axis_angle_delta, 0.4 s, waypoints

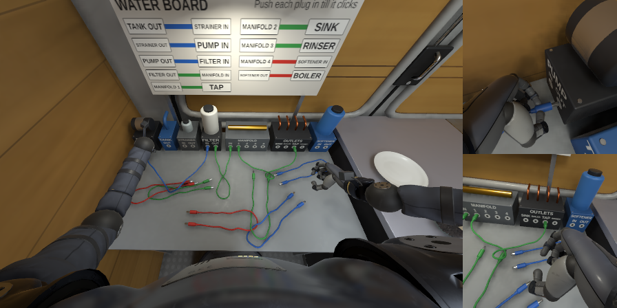R 359 -340 164, 18 46 -87, 93 -36 0, 14, tips 17 26 106, 17 67 107, 6 44 74, -10 40 66, -21 39 60. L 656 377 37, 45 -16 -88, -8 -99 13, 2, tips 17 -34 106, 18 -58 108, 6 -45 63, -10 -43 56, -22 -42 51. Base. Head -6 54. Camera 121 -7 703, 58 -6 -81, -10 -100 0

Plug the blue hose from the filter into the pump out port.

right position: 0.1 0.0 0.0; index: 0.0 -0.1 0.0; middle: -0.1 0.0 0.0; ring: 0.0 0.0 0.0; little: 0.0 -0.1 -0.1
left position: 0.3 0.2 -0.3; rotation: -0.21 -0.70 -0.68 0.2; gripper: 0.0; thumb: 0.3 -1.3 -0.6; index: 0.3 1.4 -0.8; middle: 0.0 0.0 0.0; ring: 0.0 0.0 0.0; little: 0.0 0.0 0.0
base: 0.0 0.0 0.0
